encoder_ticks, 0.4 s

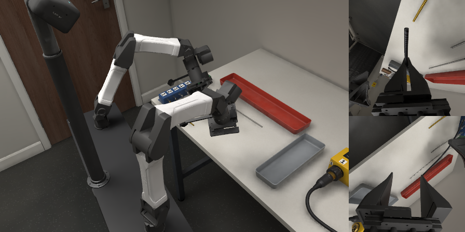R joints 18 5 101 44 75 49, 400 -108 180, 38 40 -84, 34 78 52, 61. L joints 14 32 76 59 54 -28, 452 114 118, 4 -62 -79, 73 55 -40, 4. Camera -73 -933 1036, 28 71 -64, 89 -44 -10
2255,2100,3203,2547,2901,2602,61,2209,2414,2910,2716,2660,1729,4

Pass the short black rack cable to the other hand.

2299,2060,3329,2311,2913,2761,61,2280,2366,3012,2538,2635,2024,0
